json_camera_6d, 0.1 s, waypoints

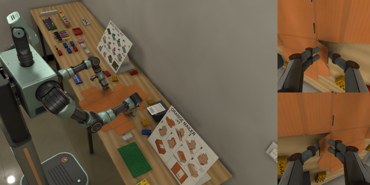R -67 137 1812, -20 39 90, -60 -77 20, 19, tips 0 -18 146, 12 18 147, -12 18 147. L -262 -37 1974, 29 82 50, -57 -27 78, 19, tips 0 19 146, 12 -18 147, -12 -18 147. Base. Camera 2158, 6 -72 -69
{"right": {"position": [-0.067, 0.137, 1.812], "rotation": [-0.772, 0.500, -0.392, -0.602, -0.773, 0.202], "gripper": 0.019, "thumb": [0.000, -0.018, 0.146], "index": [0.012, 0.018, 0.147], "middle": [-0.012, 0.018, 0.147]}, "left": {"position": [-0.262, -0.037, 1.974], "rotation": [-0.773, 0.503, -0.387, -0.567, -0.272, 0.778], "gripper": 0.019, "thumb": [0.000, 0.019, 0.146], "index": [0.012, -0.018, 0.147], "middle": [-0.012, -0.018, 0.147]}, "base": [0.000, 0.000, 0.000]}

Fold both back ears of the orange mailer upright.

{"right": {"position": [-0.083, 0.107, 1.818], "rotation": [-0.773, 0.501, -0.390, -0.601, -0.774, 0.197], "gripper": 0.021, "thumb": [0.000, -0.018, 0.145], "index": [0.012, 0.018, 0.147], "middle": [-0.012, 0.018, 0.147]}, "left": {"position": [-0.246, -0.030, 1.945], "rotation": [-0.772, 0.502, -0.390, -0.566, -0.263, 0.781], "gripper": 0.019, "thumb": [0.000, 0.019, 0.146], "index": [0.012, -0.018, 0.146], "middle": [-0.012, -0.018, 0.146]}, "base": [0.000, 0.000, 0.000]}
